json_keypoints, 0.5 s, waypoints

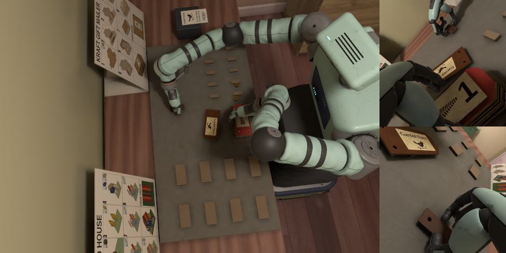R 612 -127 16, 0 2 -100, -7 100 2, 11, tips 14 22 91, 15 54 92, 6 37 54. L 364 -29 75, 1 -1 -100, -100 0 -1, 63, tips 13 -1 104, 18 -77 105, 3 -77 105. Base. Camera 561 431 1248, 1 -36 -93, -99 11 -5
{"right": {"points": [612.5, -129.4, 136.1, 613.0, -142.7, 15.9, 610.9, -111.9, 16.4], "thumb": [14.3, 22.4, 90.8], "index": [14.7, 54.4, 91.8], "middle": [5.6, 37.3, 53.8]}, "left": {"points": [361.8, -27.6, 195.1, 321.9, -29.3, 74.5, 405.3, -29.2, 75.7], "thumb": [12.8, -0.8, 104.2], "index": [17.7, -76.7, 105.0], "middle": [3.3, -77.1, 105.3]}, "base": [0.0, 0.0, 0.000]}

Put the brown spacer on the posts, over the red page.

{"right": {"points": [585.0, -106.1, 176.1, 584.9, -114.2, 56.0, 583.6, -94.3, 56.3], "thumb": [14.3, 26.2, 89.2], "index": [14.7, 49.8, 90.3], "middle": [5.6, 37.3, 53.7]}, "left": {"points": [373.8, -8.7, 220.1, 330.4, -10.5, 99.4, 420.8, -10.4, 100.8], "thumb": [12.8, 2.5, 104.2], "index": [17.6, -81.2, 105.0], "middle": [3.3, -80.7, 105.3]}, "base": [-0.3, -0.2, 0.000]}
